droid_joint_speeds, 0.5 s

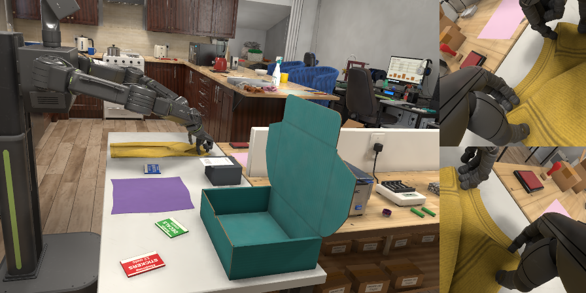R joints 79 18 -104 63 65 -38 38, 663 -58 795, 0 0 -100, 93 36 0, 15, tips 12 19 105, 13 59 105, 5 36 62, -8 34 55, -18 33 50. L joints 79 21 -103 66 64 -40 39, 656 73 795, -2 1 -100, -94 35 2, 27, tips 12 -20 104, 18 -59 105, 4 -59 105, -10 -59 102, -24 -61 92. Torso joints 672. Base. Camera 296 -1446 1302, 29 90 -31, 96 -27 9

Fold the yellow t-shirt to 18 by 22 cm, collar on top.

[0.01, 0.03, -0.01, 0.08, -0.06, -0.02, 0.07, 1.00, 0.003, 0.042, -0.016, 0.005, -0.040, -0.016, 0.000, 0.000, -0.009, 0.000, 0.000, -0.009, 0.001, 0.002, -0.008, 0.01, 0.03, -0.01, 0.08, -0.05, -0.01, 0.07, 1.00, 0.003, -0.042, -0.014, 0.000, 0.024, -0.006, 0.000, 0.017, -0.004, 0.000, 0.009, 0.000, 0.001, 0.009, 0.000, 0.000, 0.000, 0.000, 0.000]
